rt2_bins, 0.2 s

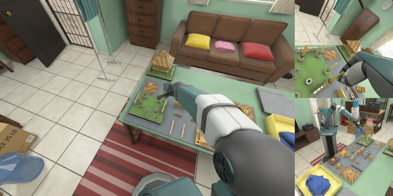R 216 626 216, 2 6 -100, 26 96 6, 0, tips 15 35 124, 17 54 126, 6 45 62. Base. Head 72 54. Camera -37 242 803, 18 55 -81, 95 -32 0

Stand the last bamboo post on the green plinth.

0 101 129 116 128 129 137 255 128 128 128 128 128 128 128 128 128 128 128 128 128 128
